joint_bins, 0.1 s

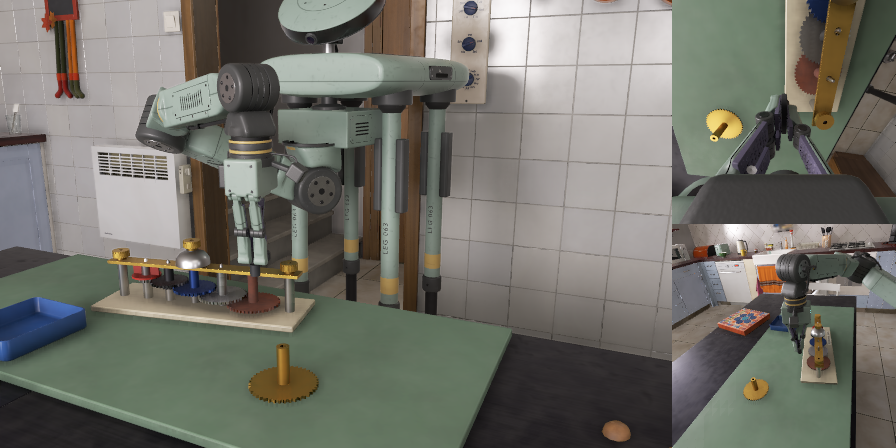R joints 28 114 -76 99 -63 99 -35, 640 213 145, -1 -1 -100, -93 -36 1, 6. Torso joints 496. Base. Camera 1258 811 395, -79 -57 -24, -58 81 0

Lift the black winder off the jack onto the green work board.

123 123 121 127 122 123 128 0 128 128 128 128
